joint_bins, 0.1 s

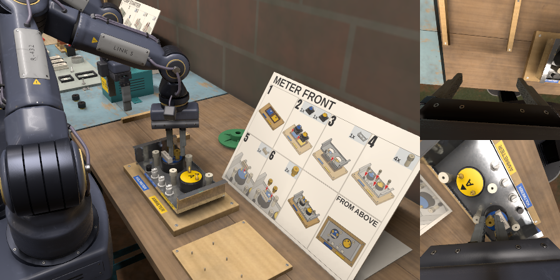R joints -81 73 -76 108 57 65 102, 386 -12 92, 0 0 -100, -88 47 0, 17. L joints -16 6 -14 124 -24 53 17, 335 238 151, 1 0 -100, 1 -100 0, 110. Torso joints 472. Base. Camera 15 -777 595, 45 74 -49, 85 -52 0

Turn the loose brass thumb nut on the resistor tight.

128 126 130 128 126 125 105 74 128 128 128 128 128 128 128 255 128 128 128 128
